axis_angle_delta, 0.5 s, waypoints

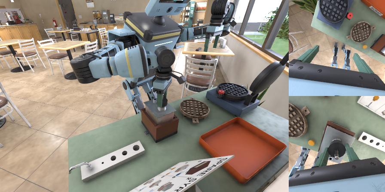R 429 -304 201, 0 0 -100, 37 -93 0, 51. L 399 166 358, 0 1 -100, 0 -100 -1, 110. Base. Camera 759 -692 555, -64 54 -54, 66 75 -3

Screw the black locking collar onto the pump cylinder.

right position: 0.0 0.0 -1.8; rotation: 0.17 -0.98 -0.13 0.1; gripper: 4.1
left position: 0.0 0.0 0.0; rotation: -0.96 0.24 0.12 0.5
base: 0.0 0.1 0.1
